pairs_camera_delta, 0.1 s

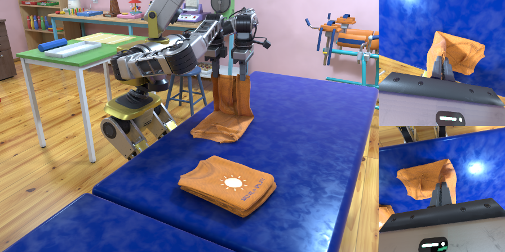R 108 -212 1403, 7 84 53, 42 -51 75, 3. L 212 -193 1362, 7 85 53, -41 51 -76, 4. Base. Camera 615, -1 -90 -43

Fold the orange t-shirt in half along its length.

R: position x=-9 y=+16 z=-14 rotation rx=+0.8 ry=+0.3 rz=-0.6 grip=+2 | L: position x=-9 y=+16 z=-14 rotation rx=+1.1 ry=+0.3 rz=-0.7 grip=+1 | base forward=+0 left=+0 turn_left=+0.0
